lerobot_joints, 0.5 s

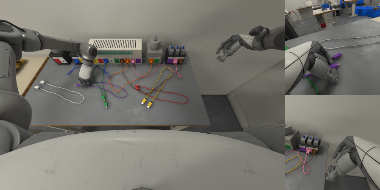R joints 106 107 -115 116 -95 35 -124, 530 -393 1048, 9 33 -94, 96 -26 0, 13, tips 16 30 122, 18 71 123, 7 47 80, -11 44 71. L joints 80 55 -115 69 -72 93 32, 525 423 822, 0 41 -91, 100 0 0, 2, tips 17 -37 121, 19 -63 122, 7 -47 78, -11 -43 70. Torso joints 711. Base. Head 0 62. Camera 118 -2 1391, 47 0 -88, 0 -100 0
{"right_j1.pos": 106.3, "right_j2.pos": 107.2, "right_j3.pos": -115.3, "right_j4.pos": 116.2, "right_j5.pos": -94.7, "right_j6.pos": 34.9, "right_j7.pos": -124.4, "right_grip.pos": 13, "right_thumb_x.pos": 16.3, "right_thumb_y.pos": 30.2, "right_thumb_z.pos": 122.0, "right_index_x.pos": 17.7, "right_index_y.pos": 71.4, "right_index_z.pos": 123.4, "right_middle_x.pos": 7.0, "right_middle_y.pos": 47.3, "right_middle_z.pos": 79.7, "right_ring_x.pos": -10.8, "right_ring_y.pos": 43.6, "right_ring_z.pos": 71.2, "left_j1.pos": 79.6, "left_j2.pos": 54.6, "left_j3.pos": -114.9, "left_j4.pos": 69.4, "left_j5.pos": -72.4, "left_j6.pos": 92.6, "left_j7.pos": 31.6, "left_grip.pos": 2, "left_thumb_x.pos": 17.5, "left_thumb_y.pos": -36.6, "left_thumb_z.pos": 121.1, "left_index_x.pos": 19.0, "left_index_y.pos": -63.2, "left_index_z.pos": 122.4, "left_middle_x.pos": 6.7, "left_middle_y.pos": -47.1, "left_middle_z.pos": 78.4, "left_ring_x.pos": -10.8, "left_ring_y.pos": -43.2, "left_ring_z.pos": 70.0, "t1.pos": 711.4, "forward.pos": 0.0, "left.pos": 0.0, "turn_left.pos": 0.0, "pan.pos": -0.1, "tilt.pos": 61.9}

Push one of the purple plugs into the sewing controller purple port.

{"right_j1.pos": 106.3, "right_j2.pos": 107.1, "right_j3.pos": -115.3, "right_j4.pos": 116.2, "right_j5.pos": -94.7, "right_j6.pos": 35.0, "right_j7.pos": -124.4, "right_grip.pos": 12, "right_thumb_x.pos": 16.0, "right_thumb_y.pos": 30.4, "right_thumb_z.pos": 122.0, "right_index_x.pos": 17.1, "right_index_y.pos": 71.4, "right_index_z.pos": 123.4, "right_middle_x.pos": 7.0, "right_middle_y.pos": 47.4, "right_middle_z.pos": 79.9, "right_ring_x.pos": -10.8, "right_ring_y.pos": 43.6, "right_ring_z.pos": 70.6, "left_j1.pos": 79.3, "left_j2.pos": 54.4, "left_j3.pos": -115.0, "left_j4.pos": 69.2, "left_j5.pos": -72.6, "left_j6.pos": 92.3, "left_j7.pos": 31.5, "left_grip.pos": 0, "left_thumb_x.pos": 18.3, "left_thumb_y.pos": -51.7, "left_thumb_z.pos": 116.4, "left_index_x.pos": 21.0, "left_index_y.pos": -48.8, "left_index_z.pos": 115.9, "left_middle_x.pos": 6.8, "left_middle_y.pos": -47.2, "left_middle_z.pos": 72.3, "left_ring_x.pos": -10.8, "left_ring_y.pos": -43.3, "left_ring_z.pos": 64.1, "t1.pos": 711.0, "forward.pos": 0.0, "left.pos": 0.0, "turn_left.pos": 0.0, "pan.pos": -0.1, "tilt.pos": 61.9}
